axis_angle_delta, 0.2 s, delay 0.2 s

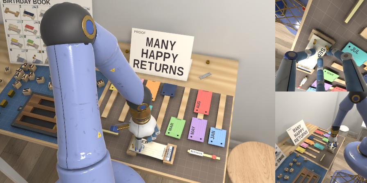R 373 3 39, 1 0 -100, 100 0 1, 29, tips 0 -26 144, 19 14 147, -16 6 146. Base. Camera -57 -171 896, 58 24 -78, 30 -95 -7

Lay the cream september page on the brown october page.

position: 0.0 0.1 -0.1; rotation: -0.52 0.70 0.49 0.3; gripper: 2.4; thumb: 0.0 -0.1 0.0; index: -0.4 -0.7 -0.2; middle: 0.0 0.0 0.0
base: 0.0 0.0 0.0
